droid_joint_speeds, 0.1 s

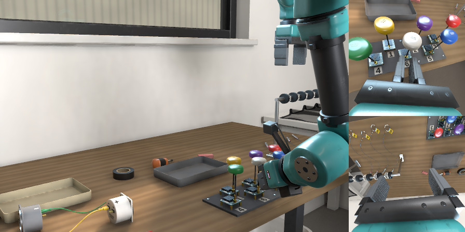R joints -11 30 84 -21 70 19, 658 -258 328, 0 0 -100, 0 100 0, 94. L joints -22 50 137 10 -59 158, 536 40 64, 78 -35 -52, -41 -91 0, 14. Camera 117 720 357, 72 -67 -18, -68 -73 -1

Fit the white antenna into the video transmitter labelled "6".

[0.00, 0.00, 0.00, 0.00, 0.00, 0.00, 0.00, -0.10, -0.32, 0.17, 0.11, 0.15, -0.02, 0.85]
